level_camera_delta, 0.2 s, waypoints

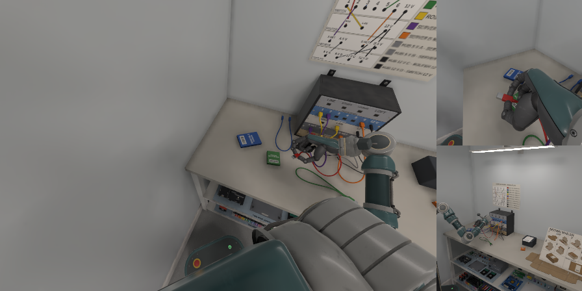R 286 497 300, -63 74 -24, -44 -8 90, 3, tips 18 33 107, 20 57 108, 7 45 63, -10 42 56, -22 42 51. Base. Camera 632, 0 82 58, 100 0 0

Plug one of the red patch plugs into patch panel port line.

R497452515503504506497t501510495i501491495m500500500r500500500l501499500
